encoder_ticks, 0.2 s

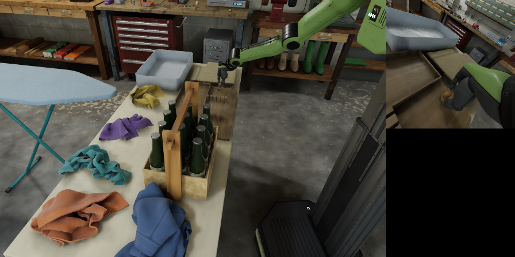R joints 19 35 35 -40 74, 442 -606 64, 11 2 -99, 18 -98 0, 16, tips 15 25 124, 16 69 125, 6 43 74, -10 40 66. Torso joints 931. Base. Camera 678 723 773, -5 -79 -61, -100 6 1
2266,2450,2451,1595,2895,16,15,25,124,16,69,125,6,43,74,-10,40,66,931,0,0,2048

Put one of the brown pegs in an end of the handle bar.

2275,2447,2425,1620,2881,17,15,25,124,15,69,126,6,43,75,-10,40,66,931,0,0,2048
